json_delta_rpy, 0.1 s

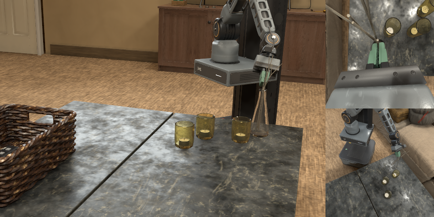R 267 542 681, 51 48 -72, 80 -58 19, 3. Camera 1446 1858 1097, -46 -84 -30, -88 48 2

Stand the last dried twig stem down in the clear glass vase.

{"arm": {"position": {"x": 0.0, "y": 0.0, "z": 0.3}, "grip": 0.20}}
